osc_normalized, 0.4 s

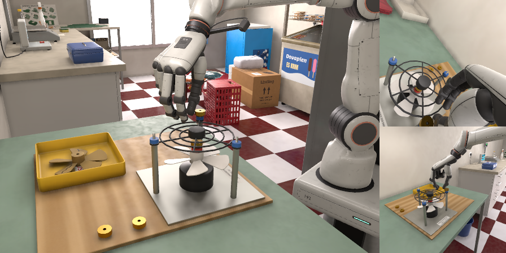R 507 -262 994, 0 1 -100, 98 17 0, 21, tips 23 49 175, 33 92 178, 8 91 177, -14 58 89, -31 56 80. Base. Camera 1065 312 1272, -65 -66 -37, -71 70 0

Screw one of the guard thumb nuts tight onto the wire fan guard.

[-0.179, 0.138, 0.002, 0.000, 0.000, 0.000, 0.56, -0.007, -0.030, 0.005, 0.000, 0.000, 0.000, 0.000, 0.000, 0.000, 0.000, 0.000, 0.000, 0.000, 0.000, 0.000, 0.000, 0.000, 0.000]
